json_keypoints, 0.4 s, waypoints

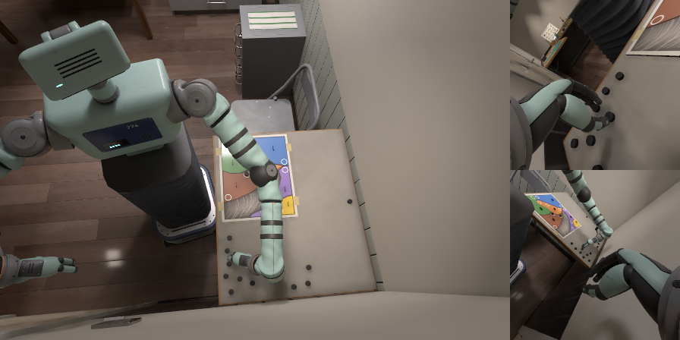R 401 -198 359, 0 1 -100, 27 96 1, 15, tips 13 25 105, 18 53 105, 3 54 105. L 494 227 42, -1 -2 -100, 49 87 -2, 24, tips 13 -21 105, 20 -58 105, 6 -58 105. Base. Camera 572 207 1137, -33 15 -93, 30 95 4
{"right": {"points": [401.4, -199.0, 479.2, 396.7, -215.3, 359.1, 406.2, -181.2, 359.3], "thumb": [12.5, 25.3, 104.7], "index": [18.0, 53.1, 105.3], "middle": [3.1, 53.6, 104.8]}, "left": {"points": [494.9, 229.0, 162.1, 504.5, 246.4, 41.7, 482.8, 207.8, 42.6], "thumb": [12.5, -21.1, 104.5], "index": [20.2, -58.2, 105.1], "middle": [5.6, -57.7, 105.3]}, "base": [0.0, 0.0, 0.000]}

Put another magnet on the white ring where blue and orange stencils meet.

{"right": {"points": [401.9, -198.1, 479.4, 396.7, -214.4, 359.3, 406.1, -180.4, 359.5], "thumb": [12.7, 26.0, 104.2], "middle": [3.1, 53.7, 104.8]}, "left": {"points": [495.4, 229.4, 151.1, 506.0, 248.4, 30.7, 482.9, 206.7, 31.6], "thumb": [12.7, -19.3, 104.3], "index": [19.9, -59.7, 105.1], "middle": [5.6, -59.3, 105.0]}, "base": [0.4, -0.1, 0.000]}
